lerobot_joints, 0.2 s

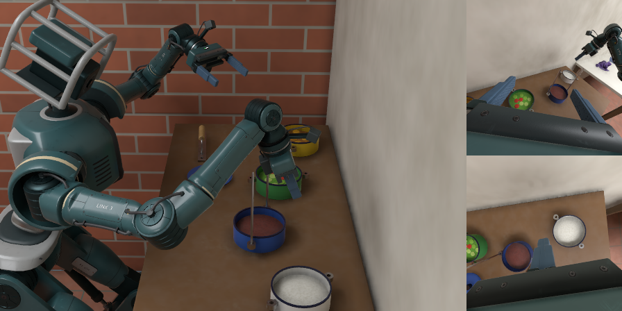R joints 95 31 -59 74 -108 105 31, 596 -208 1029, 36 5 -93, 11 -99 -1, 0. L joints 51 70 -7 123 -81 65 10, 435 238 1118, 69 -64 -34, -66 -75 5, 110. Torso joints 247. Base. Camera 490 -1352 1775, -2 87 -50, 100 3 0
{"right_j1.pos": 95.4, "right_j2.pos": 31.1, "right_j3.pos": -59.2, "right_j4.pos": 74.0, "right_j5.pos": -107.6, "right_j6.pos": 105.2, "right_j7.pos": 31.4, "right_grip.pos": 0, "left_j1.pos": 51.4, "left_j2.pos": 70.4, "left_j3.pos": -6.5, "left_j4.pos": 123.3, "left_j5.pos": -81.1, "left_j6.pos": 65.2, "left_j7.pos": 9.5, "left_grip.pos": 100, "t1.pos": 246.7, "forward.pos": 0.0, "left.pos": 0.0, "turn_left.pos": 0.0}

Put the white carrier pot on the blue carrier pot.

{"right_j1.pos": 93.3, "right_j2.pos": 32.2, "right_j3.pos": -59.4, "right_j4.pos": 75.8, "right_j5.pos": -108.0, "right_j6.pos": 103.8, "right_j7.pos": 31.9, "right_grip.pos": 36, "left_j1.pos": 51.4, "left_j2.pos": 70.4, "left_j3.pos": -6.5, "left_j4.pos": 123.3, "left_j5.pos": -81.2, "left_j6.pos": 65.2, "left_j7.pos": 9.6, "left_grip.pos": 100, "t1.pos": 246.7, "forward.pos": -0.2, "left.pos": 0.0, "turn_left.pos": 0.0}
